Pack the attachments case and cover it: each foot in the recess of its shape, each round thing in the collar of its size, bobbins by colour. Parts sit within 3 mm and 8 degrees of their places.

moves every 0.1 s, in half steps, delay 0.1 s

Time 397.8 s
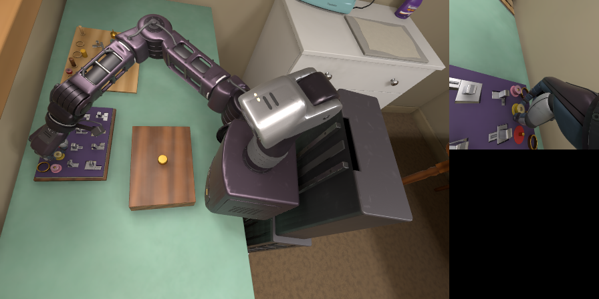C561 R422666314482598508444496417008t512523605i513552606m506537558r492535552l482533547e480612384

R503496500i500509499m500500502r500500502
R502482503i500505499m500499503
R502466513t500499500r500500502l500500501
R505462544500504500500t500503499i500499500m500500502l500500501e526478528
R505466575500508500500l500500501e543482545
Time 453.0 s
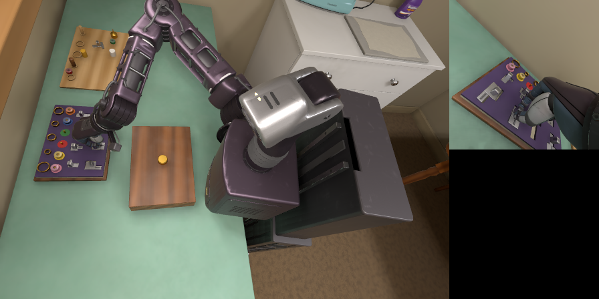C561 R442665325499600503400499492002t513527605i514545606m506537560r492534553l482533548e485599387

hold
R499500496500502500500
R499500498501502502500
R499500498
hold
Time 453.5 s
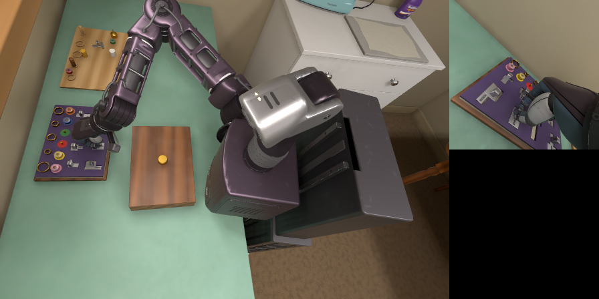C561 R442665324498600504400499494002t513527605i514545606m506537560r492534553l482533548e485599386

R500500497
R502500499
R502500499
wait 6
R502500499t501503499i500499500
R502502499t500499500i500501500
Rt500498500i500502501
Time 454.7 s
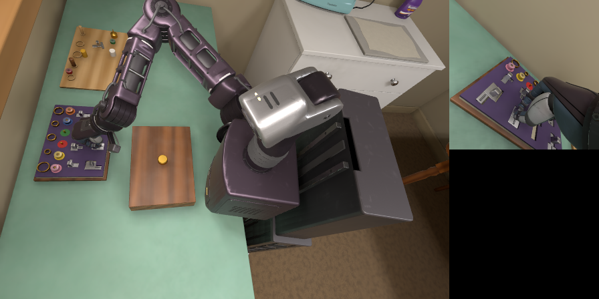C561 R442665324498600504400498494002t513526605i514545606m506537560r492534553l482533548e484600386

Rt500496500i500504500
Rt500492499i498515500m500500501r500500501l500500501
R500496497t500495499i499510499m500500502
R501482494497500500500t500501499i499505499r500500502l500500501
R503466488494500499500t500504500l500500501
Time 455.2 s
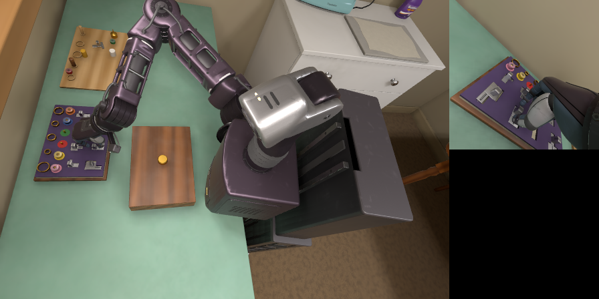C561 R442666324498600504400498494014t513520604i513556606m506537560r492534554l482533548e484600386

R506468468483498497500m499500501l500500501e506486501
R508480450475498496500i500499500e498498497
R509494441470496497500e491512491
R508506447473496497500l500500501
R506516464483498497500
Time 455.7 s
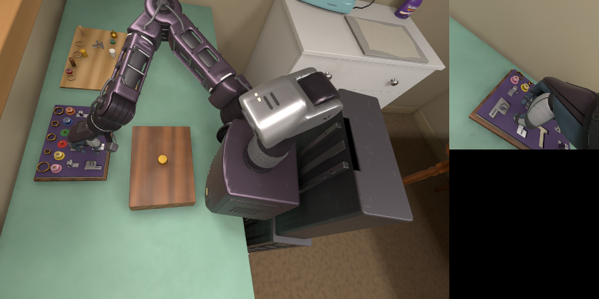C561 R443660316500599489400500493010t513523604i513555605m505537562r492534555l482533549e484599386

R503522483492500499500
R503520493497500500500
R502514499
R502508499
hold
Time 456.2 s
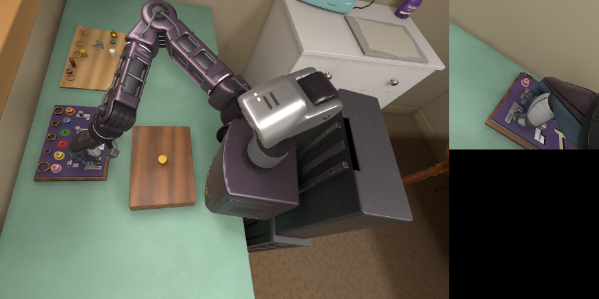C561 R444664311502598480400500492010t513523605i513555605m505536562r492534555l482533550e483603385

hold
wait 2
R500500497t500505500i501495500
R500502497500498500500
Rt500505500i501494500
Rt500505500i500494500
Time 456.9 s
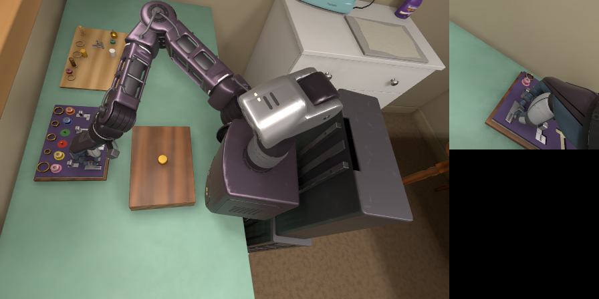C561 R444665311502598480400500491004t513527605i514551606m505537562r492534555l482533550e482604385

Rt500505500i500495500
Rt500501499i500498499
R500500500t500503498i500496498m500500499r500500499l500500499
Rm500500498r500500498l500500498
R502492499t500505499
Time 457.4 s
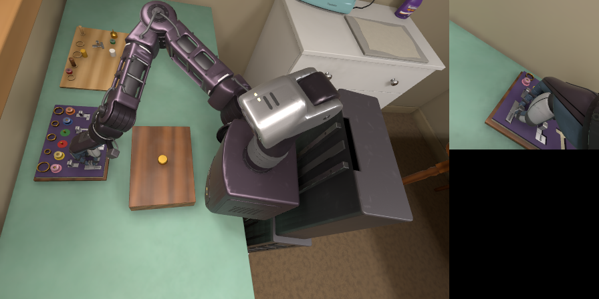C561 R444665311502598480400500491001t513528604i513548605m505537562r492534555l482533550e483604385

R502484496503500500500m500500498
R502482496511500502500
R501484494517500503500
R501488494521500502500
R501490494521498502500
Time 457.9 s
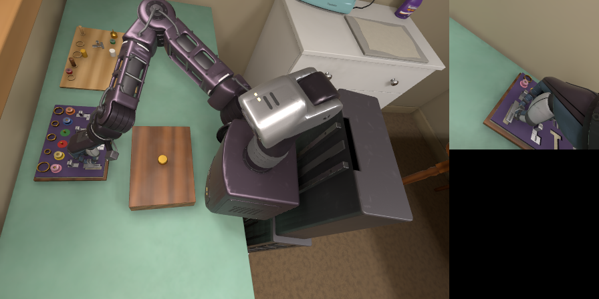C561 R444662311501599488400500491001t512529605i513548605m505537560r492534553l482533548e482601383

R504496495518498501500
R502502496514500502500
R502506496
R500508497503500500500e496496491
hold
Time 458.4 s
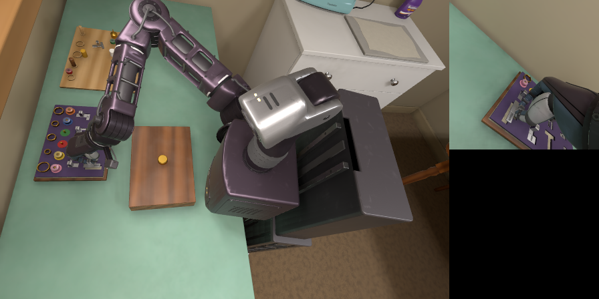C561 R444662310500600500400500490001t512529605i513548605m505537560r492534553l482533548e478597377

hold
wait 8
R503500498496504498500
R504502499493508497500
R504504499493508497500
R503504498
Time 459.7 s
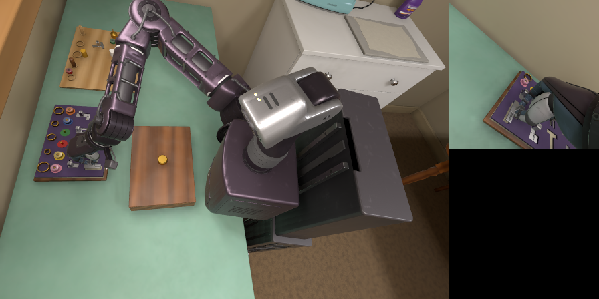C561 R444663310501600497400501493001t512529605i513548605m505537560r492534553l482533548e478597377

R500504497
R500502497
R502502499
R502502499
R502504499
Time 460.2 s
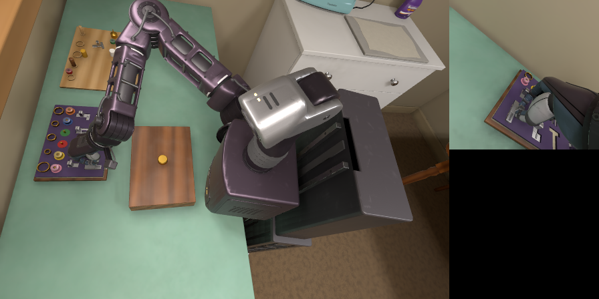C561 R444664310501600496400501494001t512529605i513548605m505537560r492534553l482533548e478598377

R500506497
hold
hold
hold
hold
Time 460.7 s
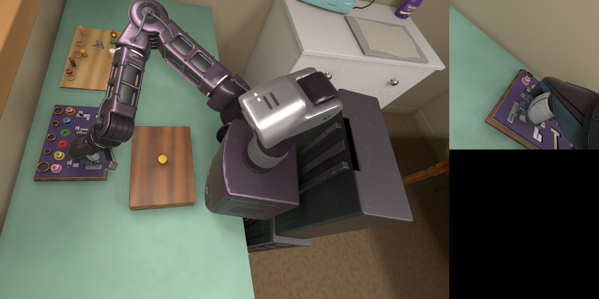C561 R444665310501600496400501494001t512530604i513549605m505537560r492534553l482533548e478599377

hold
hold
R502500499500502500500
hold
R500502497500502500500
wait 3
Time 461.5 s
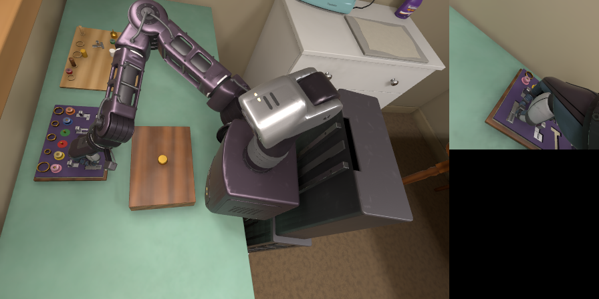C561 R444665310501600496400501496001t512530604i513549605m505537560r492534553l482533548e478599377

R502502499
hold
hold
hold
hold
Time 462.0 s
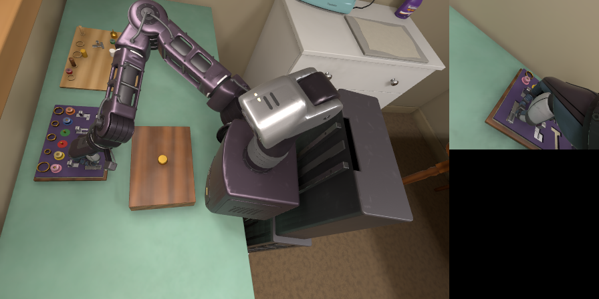C561 R444665310501600496400501496001t512530604i513549606m505537560r492534553l482533548e478599377

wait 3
R502496499
R503492498
R503490498499502506500
R503490498497502512500
R504494499496502515500e504500505
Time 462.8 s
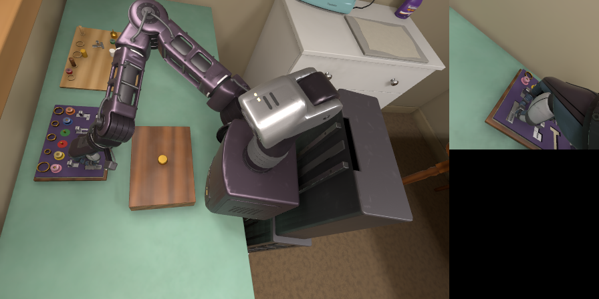C561 R444664310500600496400500496001t512530604i513549606m505537560r492534553l482533548e478599377

R504498499496500515500e504494505
R504500499496500515500
R504498499496500515500e502494503
R503500500497502510500
hold
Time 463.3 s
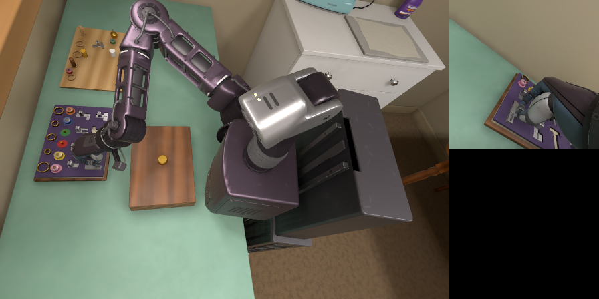C561 R445664310488599492401487497001t512529604i513549606m505537560r492534553l482533548e478599378

R500500497
hold
hold
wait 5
R500498497505500496500
R500498497507500493500
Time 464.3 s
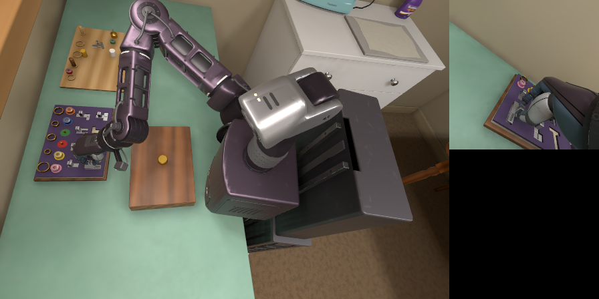C561 R444664310486599492401486497001t512529604i513549606m505537560r492534553l482533548e478599378

hold
R500502497
hold
R502502499
R502502499
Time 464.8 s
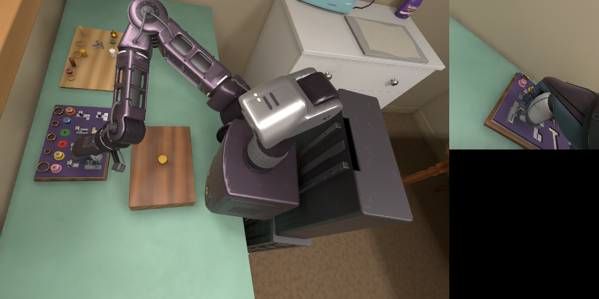C561 R444664310489599494401489497001t512530604i513549606m505537560r492534553l482533548e478597376

R502504499
R500506497
R500506497
hold
hold
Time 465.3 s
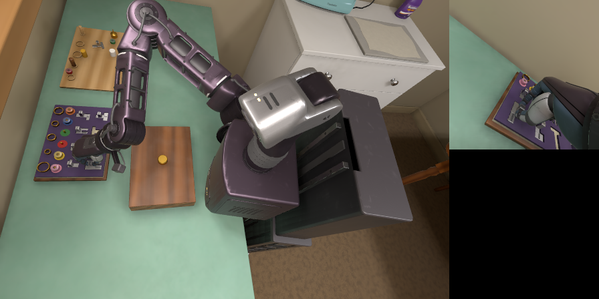C561 R444665310489599494401489497001t512530604i513549606m505537560r492534553l482533548e477598376

hold
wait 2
R502502499500498500500t502503499r499501499l501500499
hold
hold
R500502497500498500500
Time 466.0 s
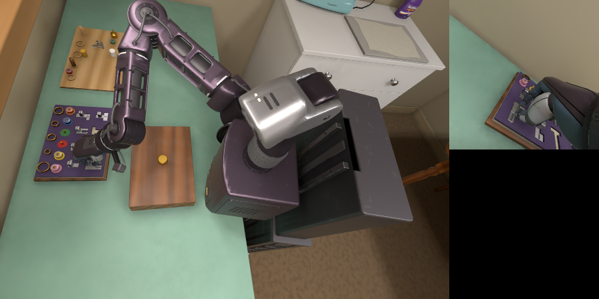C561 R444665310489599494401489496000t513530604i513549606m505537560r491534553l482533548e478598377

hold
hold
R502504499
hold
R502506499
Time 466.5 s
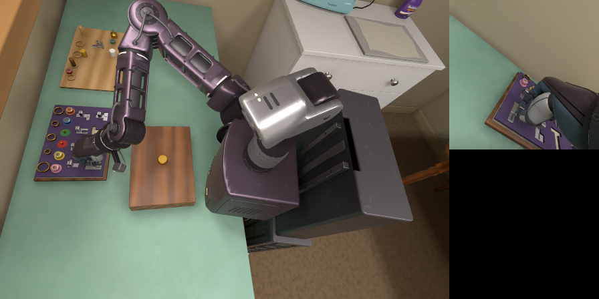C561 R444665310489599494401489496000t513530604i513549606m505537560r491534553l482533547e478599377

hold
Rt500502500i501495499
hold
hold
hold
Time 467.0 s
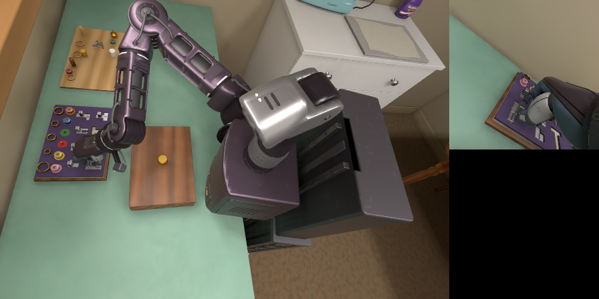C561 R444665310489599494401489496000t513531604i513550606m505537560r491534553l482533547e478599377

hold
R500500497
R500496497
R502492499497498502500
R503490500492498506500
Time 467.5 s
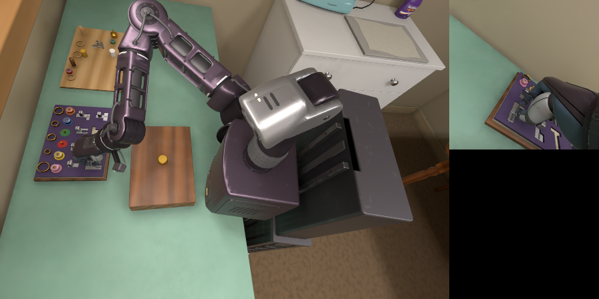C561 R444665310489599494401489496001t513530605i513549606m505537560r491534553l482533547e478598377

R504492502489496508500
R504496502489496508500
R503500500489496508500
R504500499489498508500
hold
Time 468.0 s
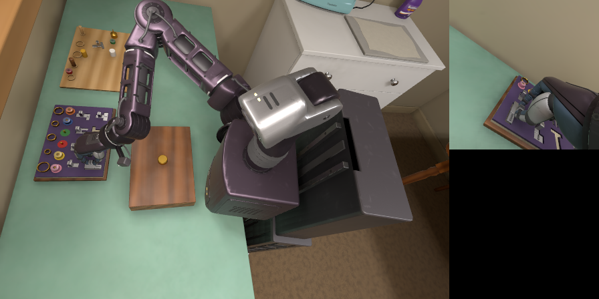C561 R445664311484598485402483494001t513529605i514548606m505537559r491534553l482533547e481601382

R502498499497500502500
hold
hold
hold
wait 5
R499500498504500495500e497484490
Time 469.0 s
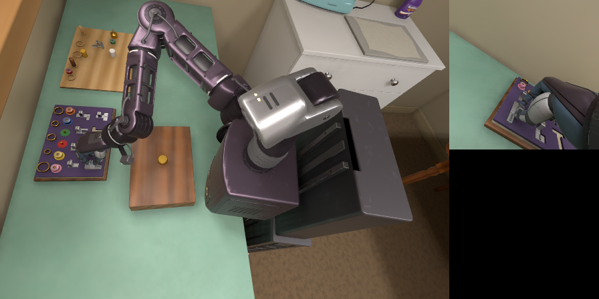C561 R445664311482597482402480494001t513529605i514548606m505537559r491534553l482533547e482603384

R498500497509502489500e491474481
R496498495512504486500
R496496495511504487500
R498498497507502493500
hold
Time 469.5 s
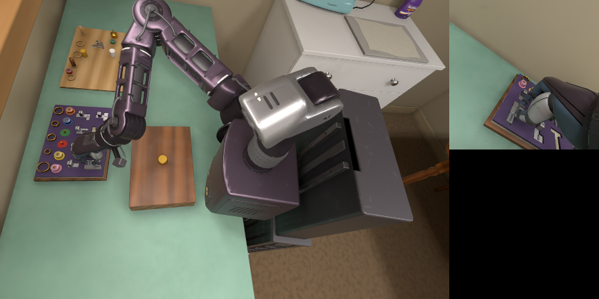C561 R444664310490599489401489495001t513529605i514548606m505537559r491534553l482533547e480598380

R502502499
R502502499
R502504499
R502504499
R502506499
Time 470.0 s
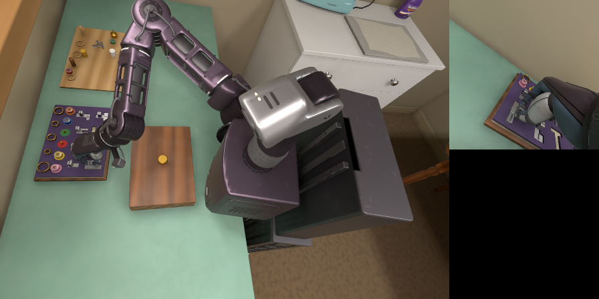C561 R444665310491599489401490495001t513529605i514548606m505537559r491534553l482533547e479598379

hold
R500504497
hold
hold
hold
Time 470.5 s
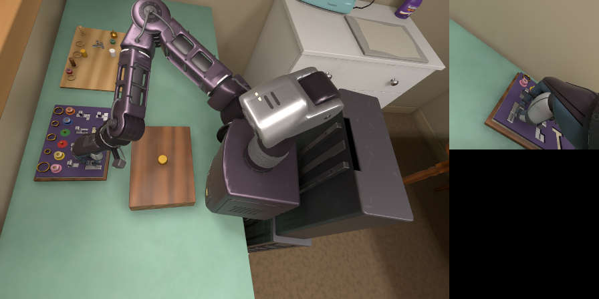C561 R444665310490599489401490495001t513529605i514548606m505537559r491534553l482533547e479599379

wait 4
R500502497
hold
hold
R500504497
R500506497
hold
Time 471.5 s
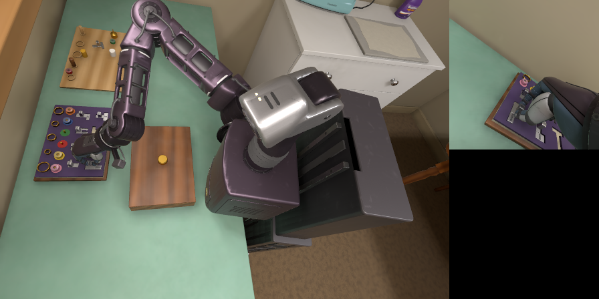C561 R444665310490599489401490495001t513529605i514548606m505537559r491534553l482533547e479599379

hold
hold
hold
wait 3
R502500499
R502496499500498500500
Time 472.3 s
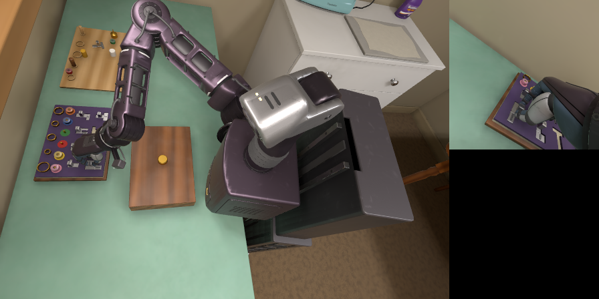C561 R444665310491599489401490495000t513530605i514549606m505537559r491534553l482533547e479599379

R502492499495498504500
R503490500489498505500
R504494502487498507500
R502496503487496507500
R501500502487496507500
